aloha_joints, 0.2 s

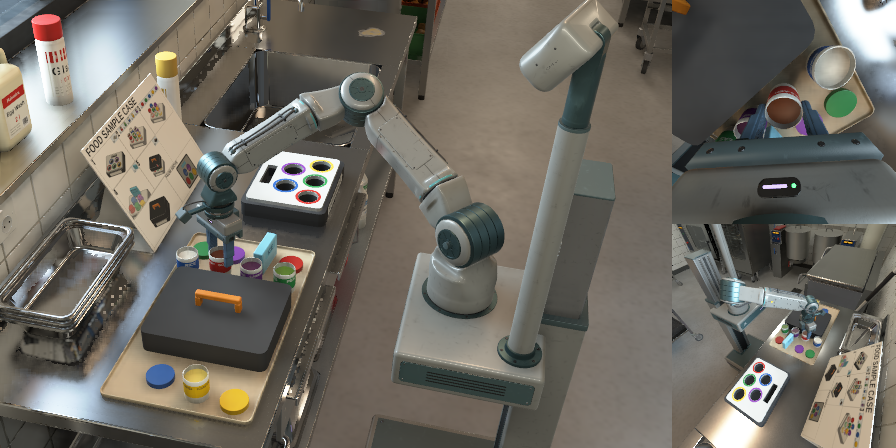R joints -140 -60 -111 95 -60 68 -12, 605 18 72, 0 1 -100, 82 -57 0, 49. Torso joints 539. Base. Camera 71 1386 1217, 16 -80 -58, -97 -22 4
[-2.440, -1.054, -1.943, 1.666, -1.051, 1.192, -0.201, 0.45, 0.539, 0.000, 0.000, 0.000]

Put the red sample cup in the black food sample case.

[-2.361, -0.995, -1.881, 1.677, -0.998, 1.246, -0.261, 0.40, 0.539, 0.000, 0.000, 0.000]
